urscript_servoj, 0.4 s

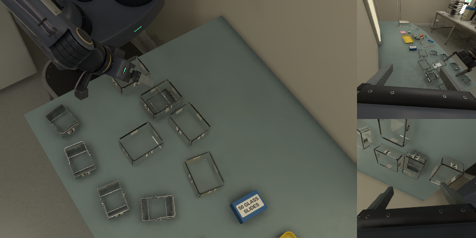R joints 13 6 12 118 18 45 56, 399 -142 168, 20 55 -81, -90 -22 -37, 110. L joints 27 -34 16 125 50 48 110, 362 172 366, 76 -49 -43, -53 -85 5, 110. Torso joints 366. Camera 808 -456 985, -26 35 -90, 67 73 9
servoj([0.2221, 0.1128, 0.2077, 2.0616, 0.3118, 0.7922, 0.9722]) # right
rq_move(0) # right
servoj([0.4667, -0.6015, 0.2834, 2.1735, 0.8678, 0.8323, 1.9187]) # left
rq_move(0) # left
set_torso([0.366])

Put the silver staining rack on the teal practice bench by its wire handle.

servoj([0.0907, 0.1982, 0.2447, 2.0117, 0.0527, 0.7598, 1.0354]) # right
